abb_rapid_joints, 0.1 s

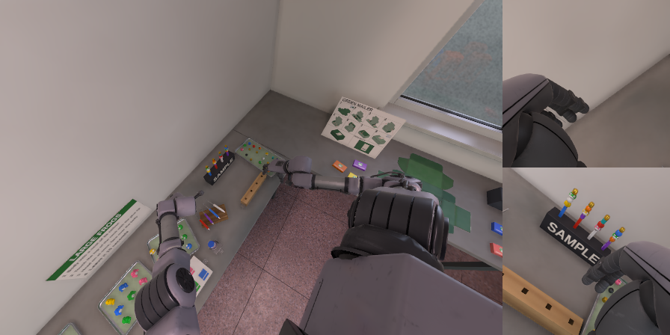R joints -36 46 110 22 -33 26, 322 -457 243, 0 0 -100, 100 0 0, 92, tips 15 -7 124, 25 100 126, 5 101 125, -11 40 66, -27 38 59. L joints 53 -23 8 136 33 -135, 616 -91 219, 0 0 -100, -100 0 0, 96, tips 15 12 123, 26 -105 124, 5 -106 125, -16 -106 122, -40 -102 103. Torso joints 726. Base. Camera 197 -56 1042, 28 -42 -87, -83 -55 0
T_ROB_R: MoveAbsJ [-36.4,45.8,109.7,21.8,-33.4,26.1], vmax, fine, tool0;
T_ROB_R: g_MoveTo 92.4;
T_ROB_R: Set_thumb [15.1,-7.1,124.3];
T_ROB_R: Set_index [25.3,99.6,125.8];
T_ROB_R: Set_middle [5.0,101.0,125.3];
T_ROB_R: Set_ring [-11.3,39.6,66.1];
T_ROB_R: Set_little [-27.1,37.8,59.5];
T_ROB_L: MoveAbsJ [53.2,-22.9,7.6,136.5,32.9,-134.7], vmax, fine, tool0;
T_ROB_L: g_MoveTo 96.0;
T_ROB_L: Set_thumb [15.0,11.9,123.1];
T_ROB_L: Set_index [25.9,-105.4,124.4];
T_ROB_L: Set_middle [5.0,-106.2,125.3];
T_ROB_L: Set_ring [-16.1,-106.3,121.7];
T_ROB_L: Set_little [-39.7,-102.0,103.2];
Set_torso [726.0];
Set_base [0.0,0.0,0.0];

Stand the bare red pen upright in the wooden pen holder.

T_ROB_R: MoveAbsJ [-35.8,45.3,109.0,22.2,-33.3,26.4], vmax, fine, tool0;
T_ROB_R: g_MoveTo 74.1;
T_ROB_R: Set_thumb [15.1,3.3,124.7];
T_ROB_R: Set_index [24.3,89.7,125.7];
T_ROB_R: Set_middle [5.0,90.0,125.3];
T_ROB_R: Set_ring [-11.1,39.0,66.7];
T_ROB_R: Set_little [-26.9,37.7,59.7];
